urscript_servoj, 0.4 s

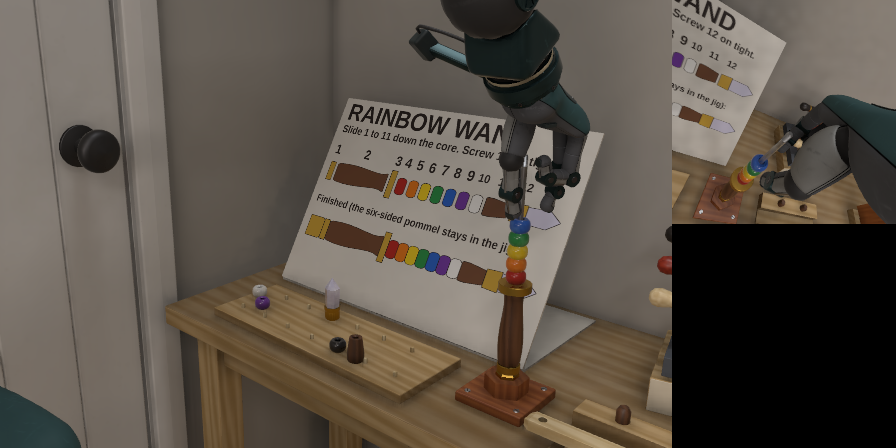R joints 29 26 102 14 15, 599 -276 230, 10 12 -99, 75 -66 0, 16, tips 15 25 125, 15 69 126, 7 42 73. Torso joints 632. Camera -128 -325 434, 90 32 -31, 33 -94 0
servoj([0.5120, 0.4552, 1.7843, 0.2395, 0.2570])
rq_move(212)
set_thumb([0.015, 0.025, 0.125])
set_index([0.015, 0.069, 0.126])
set_middle([0.007, 0.042, 0.073])
set_torso([0.632])

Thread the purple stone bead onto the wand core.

servoj([0.4812, 0.3377, 1.7210, 0.4106, 0.2964])
rq_move(211)
set_index([0.015, 0.070, 0.126])
set_middle([0.007, 0.044, 0.074])
